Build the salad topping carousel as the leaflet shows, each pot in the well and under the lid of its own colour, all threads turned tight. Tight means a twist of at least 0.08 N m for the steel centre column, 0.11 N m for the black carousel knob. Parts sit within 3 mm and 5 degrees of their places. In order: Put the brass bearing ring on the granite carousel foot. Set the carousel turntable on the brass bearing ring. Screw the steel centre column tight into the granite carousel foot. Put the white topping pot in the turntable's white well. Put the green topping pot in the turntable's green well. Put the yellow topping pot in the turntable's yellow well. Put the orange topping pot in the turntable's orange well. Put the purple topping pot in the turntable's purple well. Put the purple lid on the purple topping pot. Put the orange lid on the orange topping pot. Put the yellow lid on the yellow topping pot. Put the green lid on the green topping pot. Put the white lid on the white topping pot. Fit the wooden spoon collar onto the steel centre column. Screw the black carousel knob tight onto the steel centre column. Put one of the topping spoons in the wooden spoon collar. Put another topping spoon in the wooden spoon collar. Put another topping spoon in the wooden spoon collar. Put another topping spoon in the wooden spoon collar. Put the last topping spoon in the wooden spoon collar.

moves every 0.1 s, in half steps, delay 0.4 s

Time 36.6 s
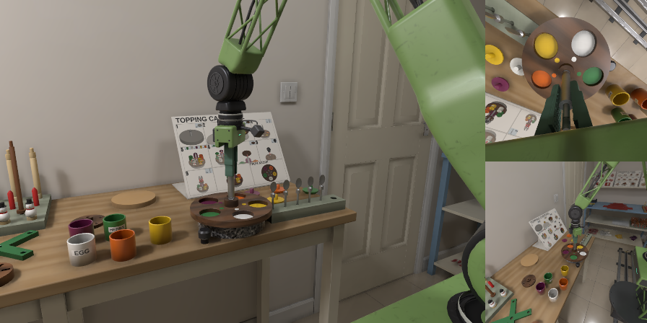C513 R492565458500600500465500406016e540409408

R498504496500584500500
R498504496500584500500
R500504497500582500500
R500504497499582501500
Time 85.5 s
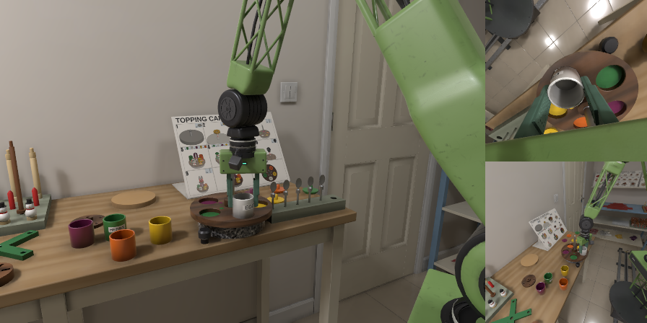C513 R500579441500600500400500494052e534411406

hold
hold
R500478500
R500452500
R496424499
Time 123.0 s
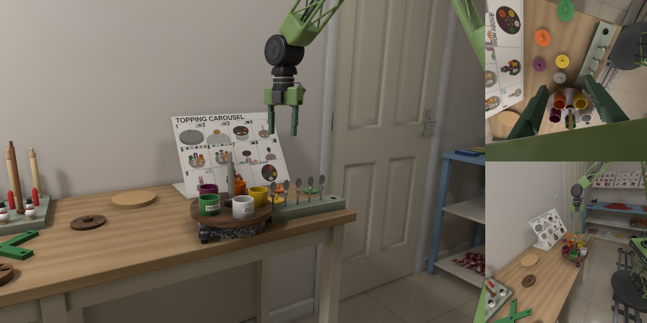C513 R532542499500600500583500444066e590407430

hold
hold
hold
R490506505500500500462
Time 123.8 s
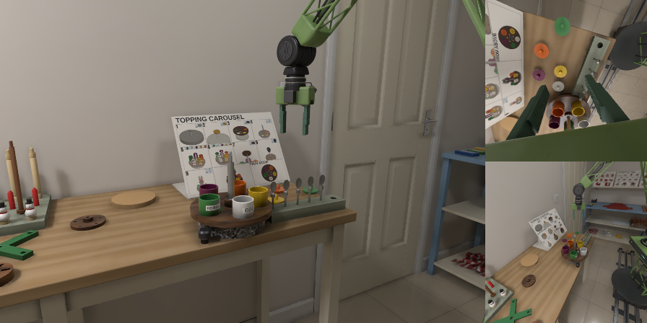C513 R539542503500600500582500443065e597407433

R420562529501502501500
R423572529
R431578526
R441588522
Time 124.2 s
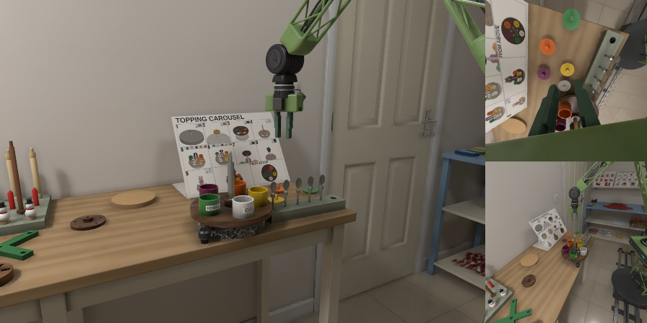C513 R530549507501600500582499443028e590412438

R452596518
R466596512
R478590506
R489570503
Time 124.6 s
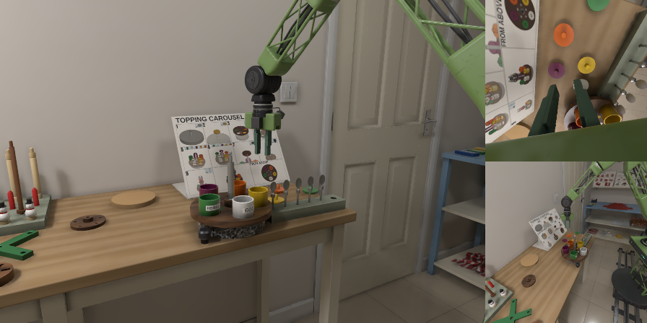C513 R514565513500600500582500443028e576424448

R496548502
R500524500
R500508500
hold
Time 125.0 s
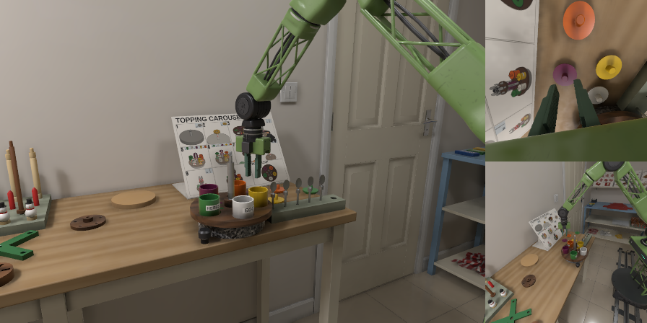C513 R507584515500600500582500443028e564436457

hold
R497520500
R496538499499500499500
R497542500
R500528500
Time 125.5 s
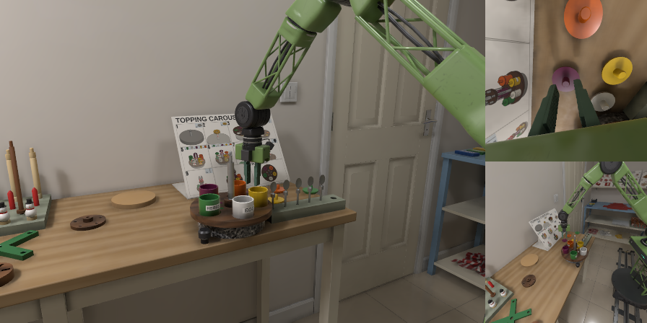C513 R507589515500600500582500443028e561440460

R500512500
R500506500
hold
R500500500500500500472
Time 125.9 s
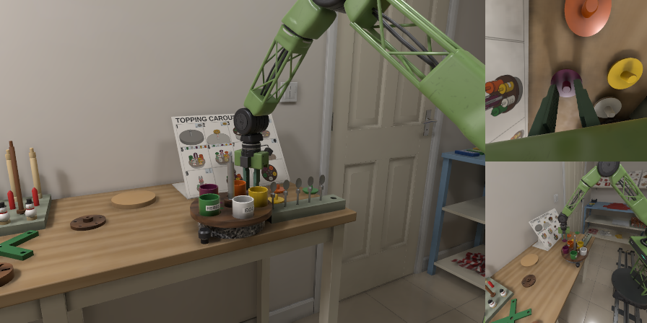C513 R506595515501600500582499443028e559444462

hold
hold
hold
hold
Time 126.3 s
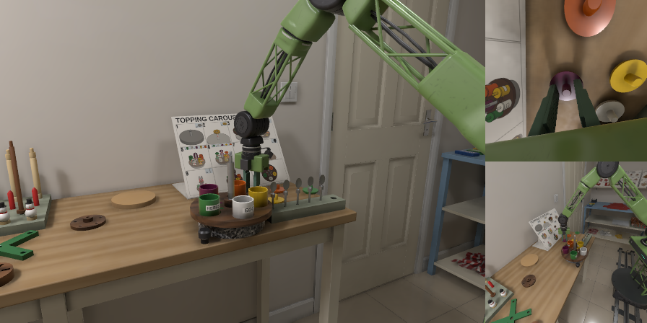C513 R507597515500600500582500443028e558445463

hold
hold
hold
R499478499
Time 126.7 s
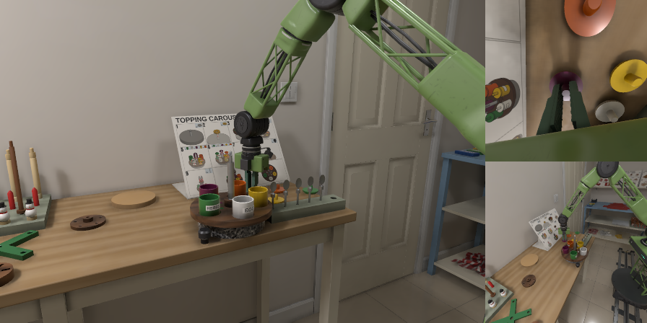C513 R506597515500600500582500443013e558445463

R497452494
R490426482
R479418467
R466422449500502500500
R457432435
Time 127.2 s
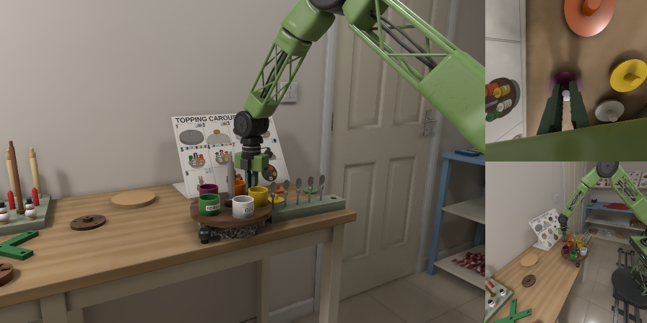C513 R506596515501600500582499443013e559444462

R451446424
R448456418
R445464415
R444472414
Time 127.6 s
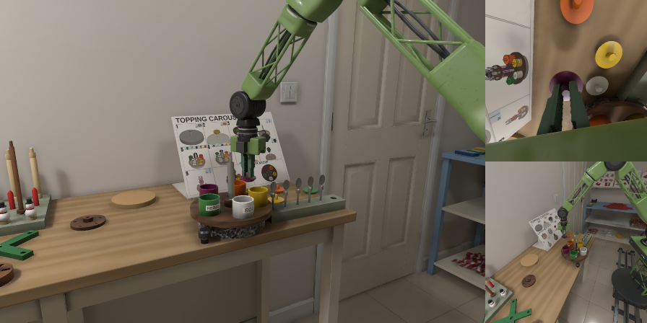C513 R502579508500600500582500442013e562434452

R444480411
R444484411
R447490417
R453500428
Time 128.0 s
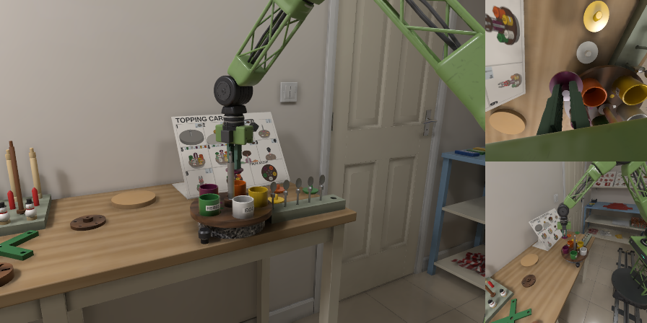C513 R491569491500600500581500442013e559429439

R472516454
R488530481
R497524497
hold
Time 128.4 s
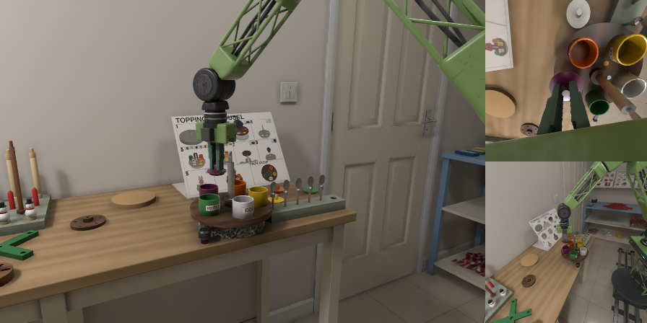C513 R479566472500600500581500442013e554427428

R501500501
hold
hold
hold
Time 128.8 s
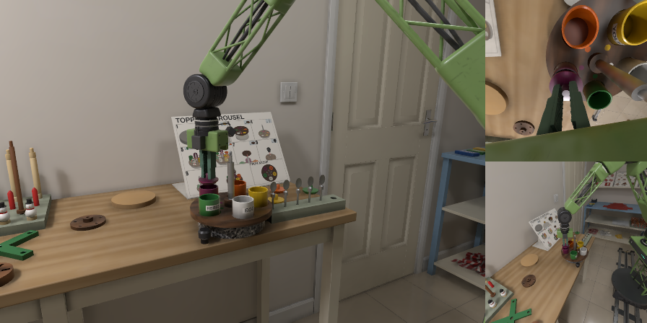C513 R475570466500600500582500442013e550429425

R500508500
R499518501
R499522501
R501520501500502500515
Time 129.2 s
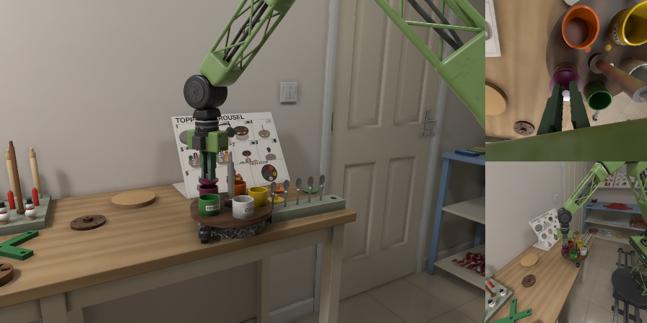C513 R475570466500600500582500442013e550429425

hold
R500504500500500500500
hold
hold
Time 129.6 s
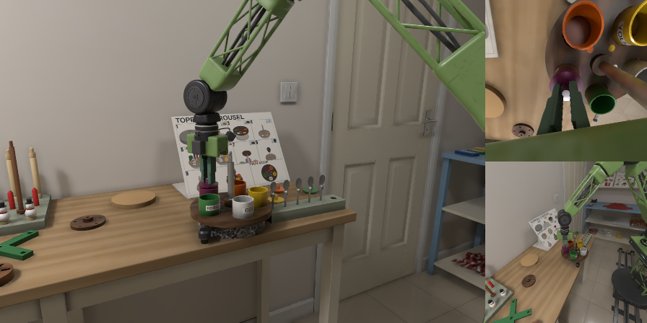C513 R475574467500600500581500442014e549430426

hold
R503476503
R510454510
R532450533
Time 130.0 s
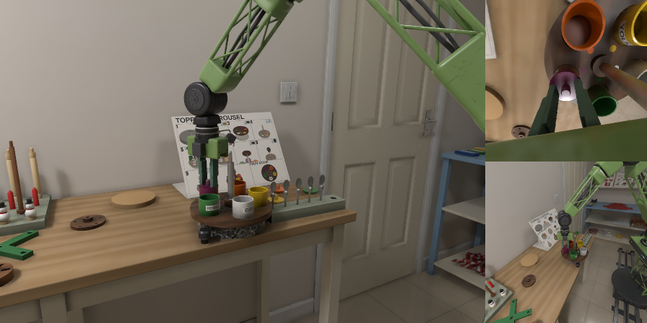C513 R475575467500600500581500442028e548431427

R551466559
R566488576
R572508578
R573524580500502500500
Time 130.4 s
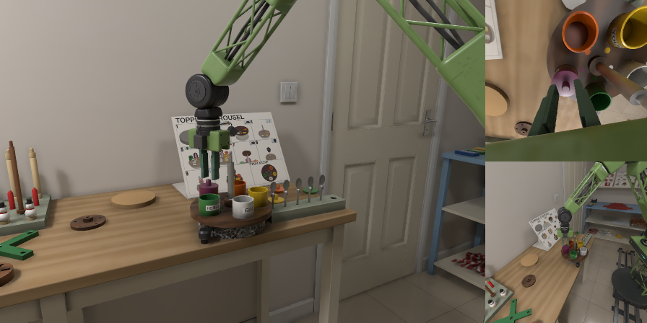C513 R477568468500600500581500442028e551429426

R572530578
R570534577
R570540577
R572540576
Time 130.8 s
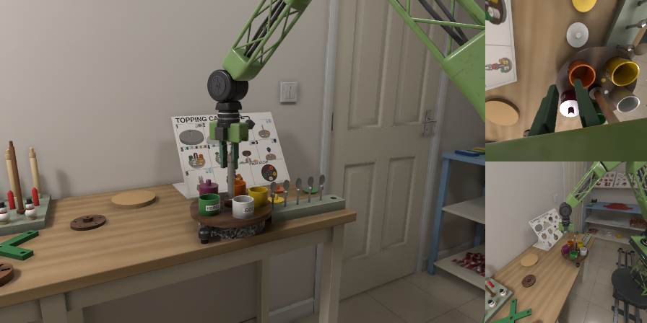C513 R491567484500600500581500441028e560426433

R569540576
R569542576501502499500
R569542576
R564538572
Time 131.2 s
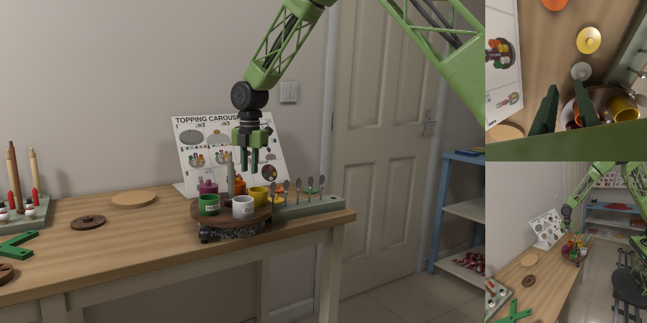C513 R506575501500600499581500441028e565428445

R559536563
R545530548
R532518536
R516508518
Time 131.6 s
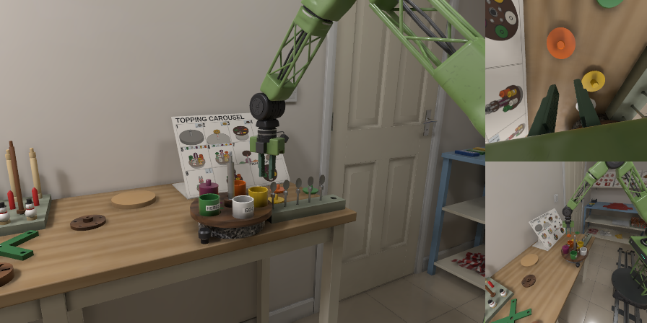C513 R521584517500600500580500440028e570433458

R506504508
R500502500500500500500
R500500500
hold
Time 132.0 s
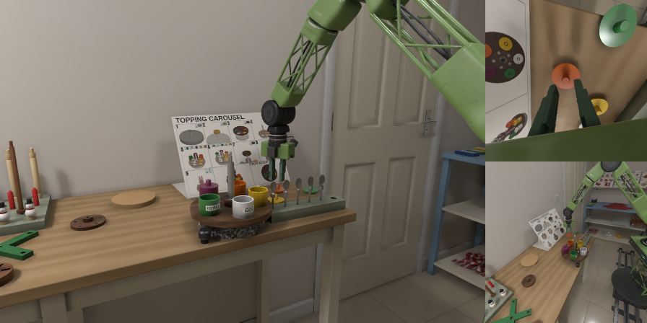C513 R530589526500600500580500440028e575437467

hold
hold
hold
R499500499
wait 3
R499518499
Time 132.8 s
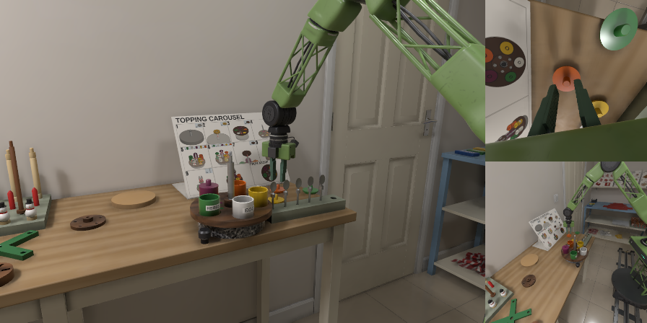C513 R530589527500600500580500440028e575437468

R500536497
R500540500
R500526500
R501514499
hold
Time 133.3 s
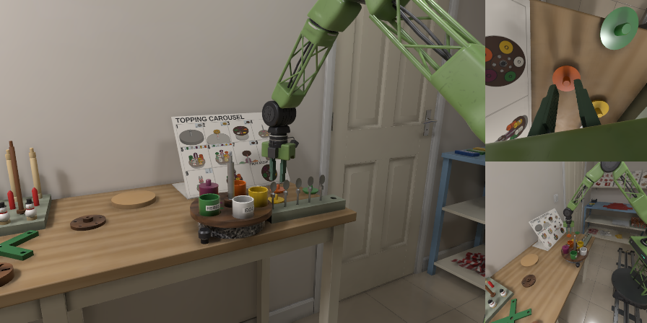C513 R530590527500600500580500440028e574438468

hold
R500500500500500500472
hold
hold
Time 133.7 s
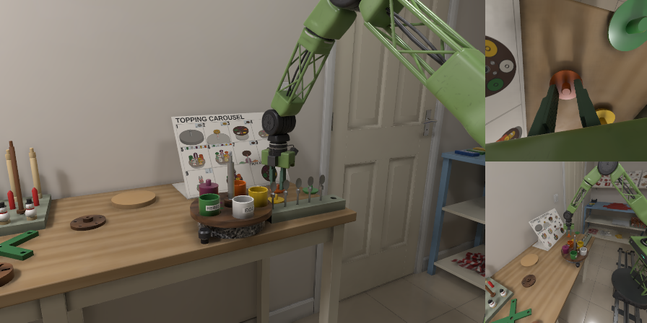C513 R530597526500600500580500440028e572441471

hold
hold
hold
hold
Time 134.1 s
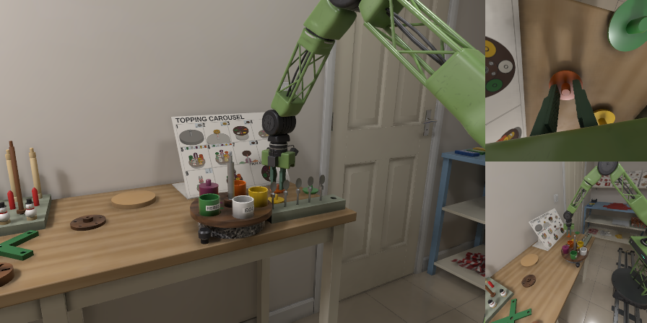C513 R530597526500600500580500440019e572441471

hold
R497476497
R494452492
R482432472
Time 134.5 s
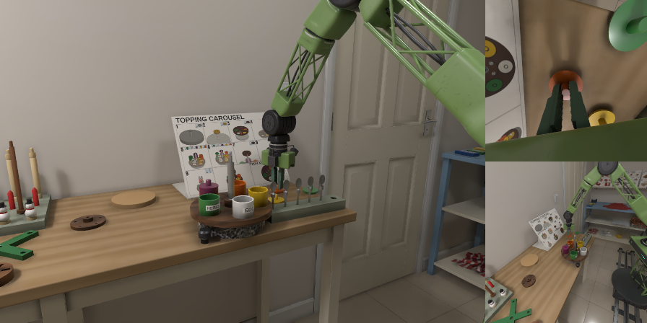C513 R530597526500600500580500440013e572441471

R468430456
R457434438500502500500
R450442428
R444452420
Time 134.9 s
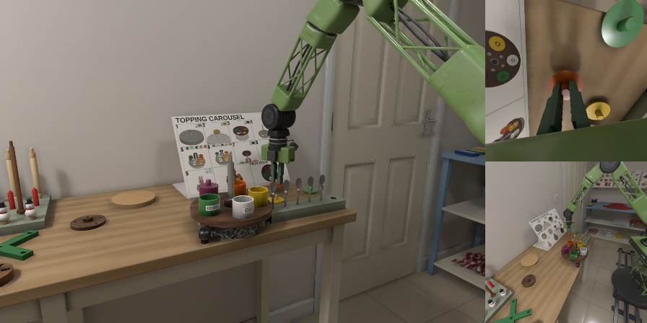C513 R529590525500600500580500440013e573438468

R442458418
R441464417500502500500
R439468416
R438472414
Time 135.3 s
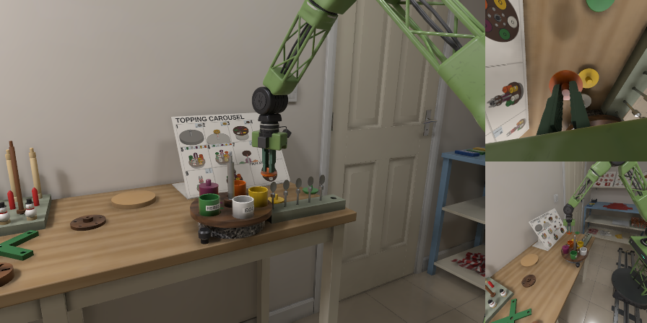C513 R519577511500600500580500439013e573429455

R439474416
R444482420497502500500
R450490428
R469510454
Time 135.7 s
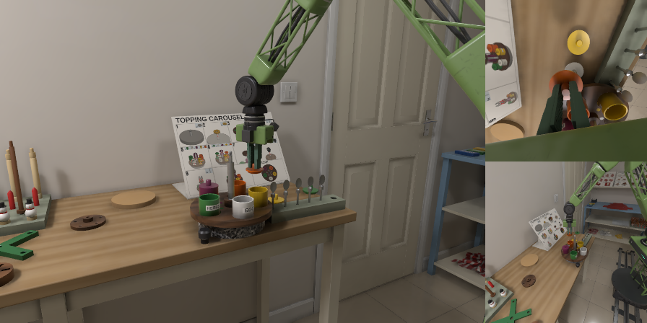C513 R507569493500600501579500439013e569424442

R487526482
R497524497
R500510500
hold
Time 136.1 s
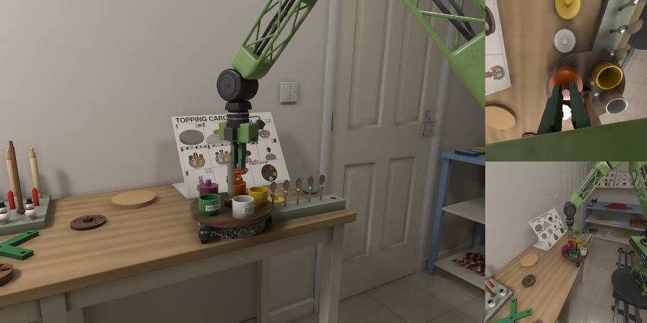C513 R495566477500600500579500438013e564422431

hold
hold
hold
R500510500
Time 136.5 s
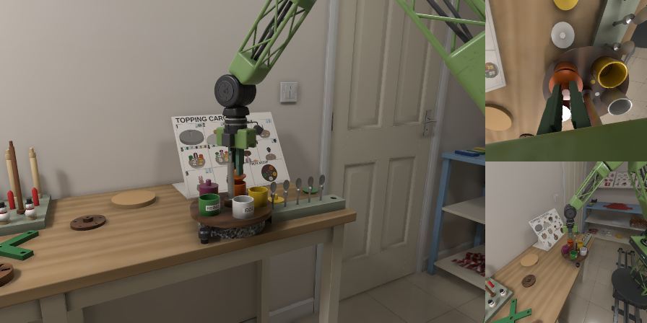C513 R495570476500600500578500438013e561424431

R501520499
R501522499
R503518500500500500515
hold
R499504501
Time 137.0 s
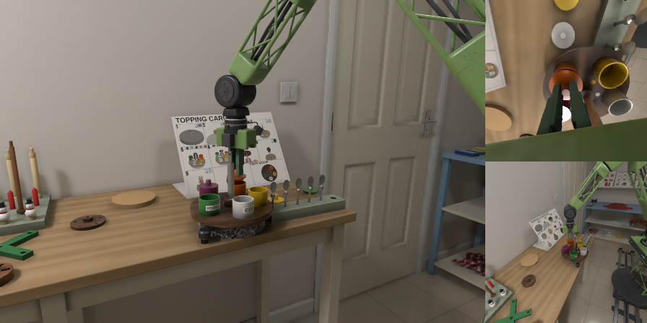C513 R495571476500600499579500438013e561424431

hold
hold
hold
hold
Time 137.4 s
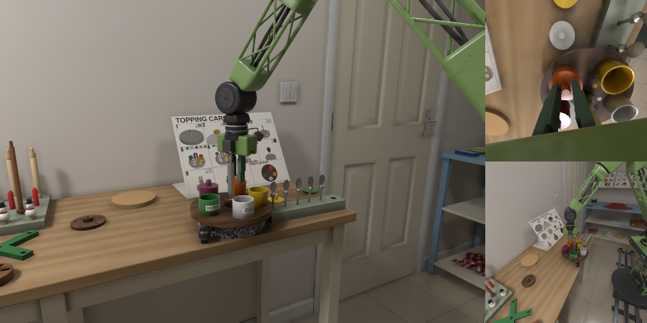C513 R495575476500600499579499438027e559426432

R503478503
R513456510
R539458529501502501500
R562482548500504500500
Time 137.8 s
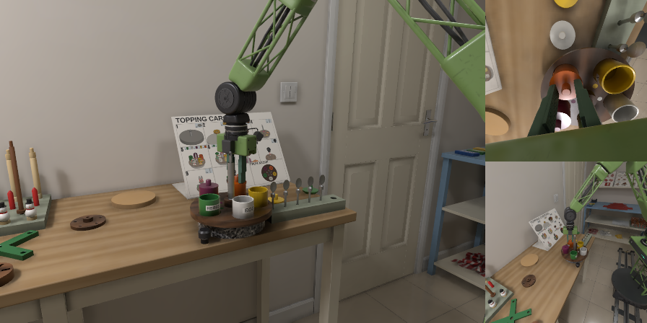C513 R495574476500600499579500438028e559426432

R577508559500506500500
R580526561
R581540560500504500500
R574548559500504500500
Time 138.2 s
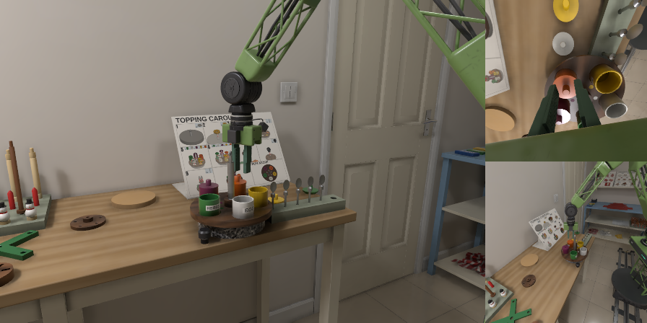C513 R500568480500600500578500437028e564422432

R562560548501504499500
R545568534
R525564518
R510544507
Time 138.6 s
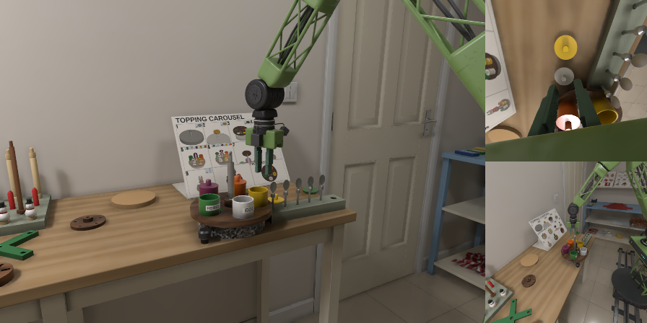C513 R517574493499600499576500435028e572422441

R503524503
R501510501
hold
hold
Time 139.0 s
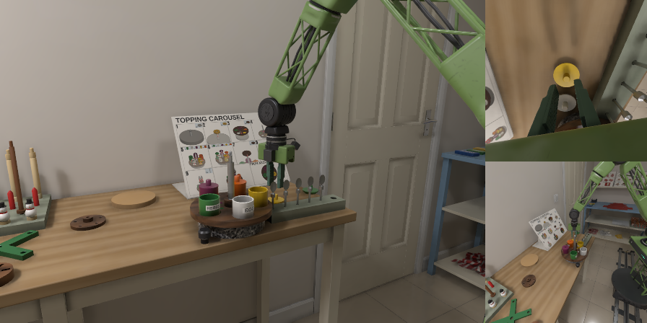C513 R525587499500600500575500434028e571428451

R501520499
R501536499
R501540499
R501528499
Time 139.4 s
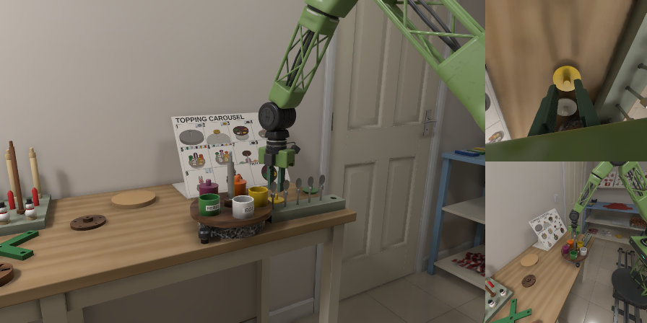C513 R526589500500600500575500434028e570430453

R500516500
hold
hold
R500500500500502500490
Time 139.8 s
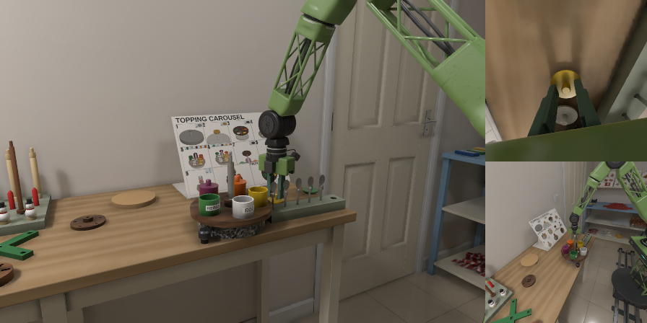C513 R526596499500600500575500434028e568433456

R500500500500502500490
R500500500500500500473
hold
hold
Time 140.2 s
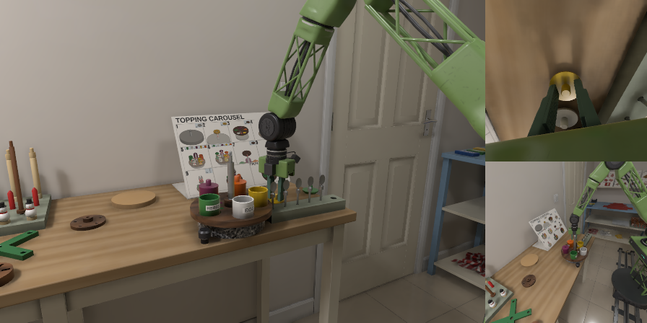C513 R526597499500600500575500434028e567434457

hold
hold
hold
R500476500
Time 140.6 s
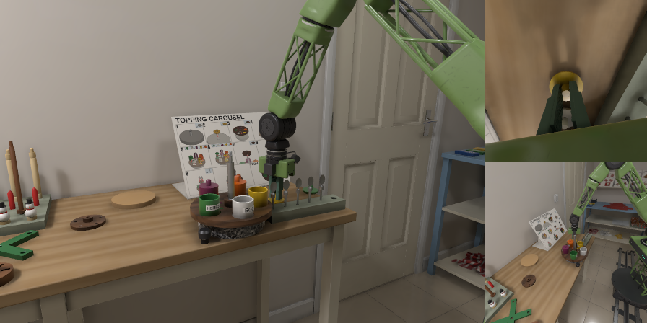C513 R526597499500600500575500433013e567434457

R499448499
R495420490
R491408480
R486404462
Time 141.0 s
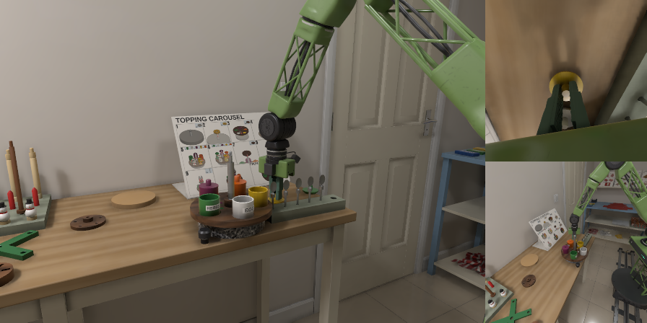C513 R526597499500600500575500433013e567434457

R479410447
R468430429
R462448415497502500500
R459468406
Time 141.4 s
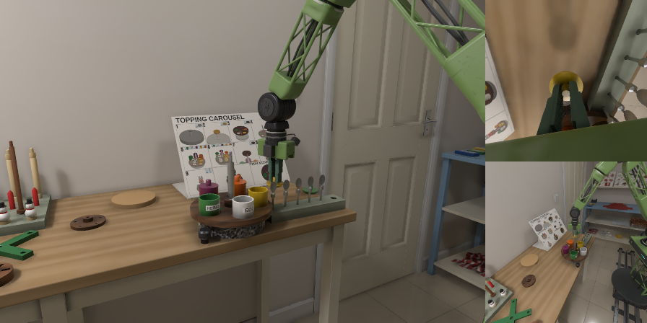C513 R525579496500600500574500433013e573425448

R460484402
R460500405
R464510416500502500500
R477526448
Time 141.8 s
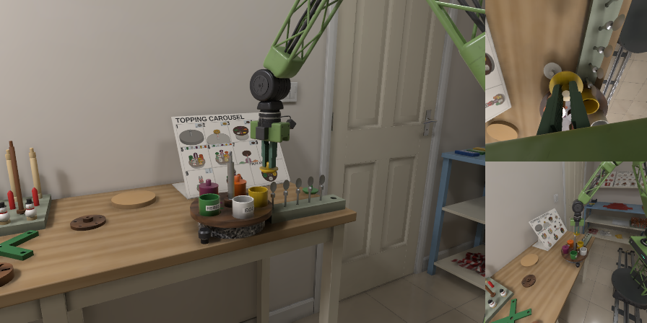C513 R518565480500600500574500433013e577416433

R491534478
R497526497
hold
hold
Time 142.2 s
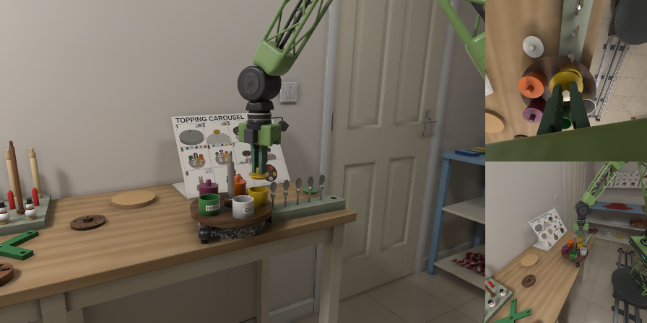C513 R510566461500600500573500432013e573414422

hold
hold
R501500499
R501502499
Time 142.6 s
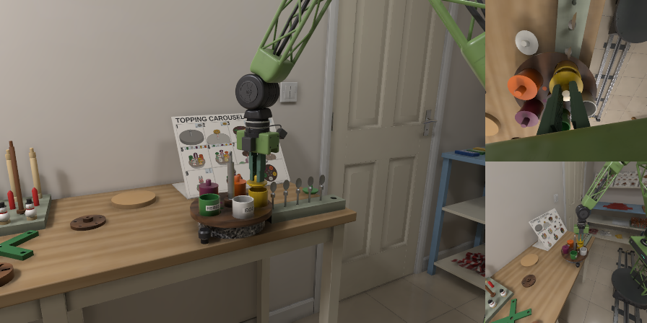C513 R509570460500600500573500432013e569416422

R503510500
R504520501
R503522500
R500518500500500500515
R500512500
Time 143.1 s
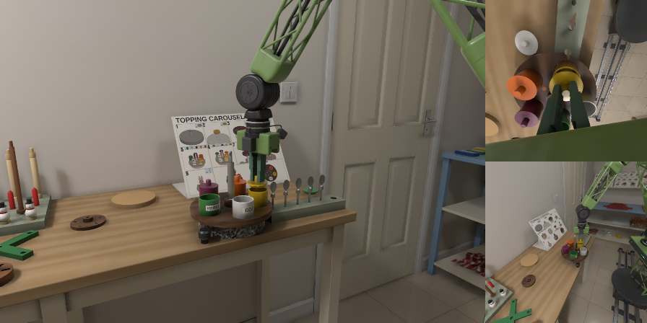C513 R509570460500600500573500432013e569416422

hold
hold
hold
hold
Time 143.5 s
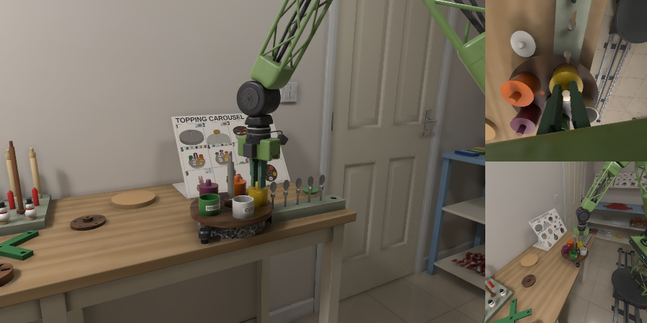C513 R510575460500600500573500432017e567417424

R500478500
R502458504500502500500
R518450522500512500500
R534462546500522500500
